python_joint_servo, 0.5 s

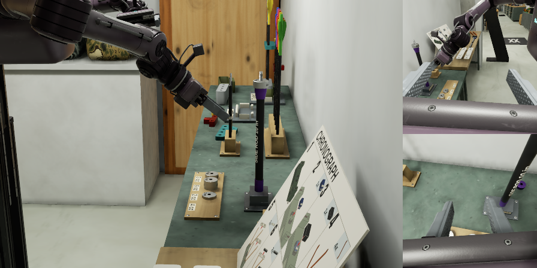R joints 84 62 -107 125 -27 -49 -64, 528 -158 206, 75 13 -65, 17 -99 0, 47. L joints -48 54 48 139 -50 52 -138, 297 156 382, 9 -99 -7, -99 -8 -14, 110. Torso joints 781. Base. Camera 478 -1564 583, 0 96 -29, 100 0 -1
right.servo_j([1.470, 1.077, -1.876, 2.186, -0.476, -0.848, -1.121])
right.gripper.move(0.047)
left.servo_j([-0.845, 0.941, 0.835, 2.428, -0.871, 0.915, -2.413])
left.gripper.move(0.110)
torso.move(0.781)
base.move(0.000, 0.000, 0.000)

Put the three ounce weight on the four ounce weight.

right.servo_j([1.312, 0.849, -2.118, 2.033, 0.081, -0.881, -1.484])
left.servo_j([-0.846, 0.940, 0.835, 2.429, -0.871, 0.915, -2.414])
